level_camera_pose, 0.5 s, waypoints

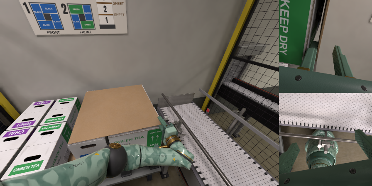R 475 255 -72, -1 100 0, 54 0 -84, 110. L 116 467 421, -31 1 95, -1 -100 0, 30. Base. Head 17 33. Camera 997, 0 55 84, 100 0 0
R619564232499600500554500416110 L529617355469501595499400500030 B500500500 E500500

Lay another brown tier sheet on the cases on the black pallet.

L529615356470514594495401513040 E499499
